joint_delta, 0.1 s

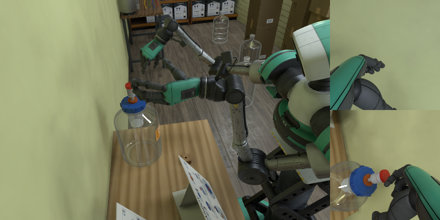R joints 65 47 -9 82 59 -98 -39, 567 -419 1199, 23 -24 -94, 77 64 3, 38, tips 15 11 124, 15 83 126, 7 44 74, -10 40 66, -21 39 59. L joints 58 -20 -9 113 -8 -76 99, 566 30 1433, 64 -75 16, -77 -63 13, 96, tips 15 12 123, 21 -106 124, 4 -106 125, -13 -107 122, -28 -104 102. Torso joints 300. Base. Camera 572 617 1763, -5 -78 -62, -99 11 -7

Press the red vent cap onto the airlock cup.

R488511512514511490504501t499499500i500500500m500500500r500500500l500500500 L500500500500499500500500 B500500500
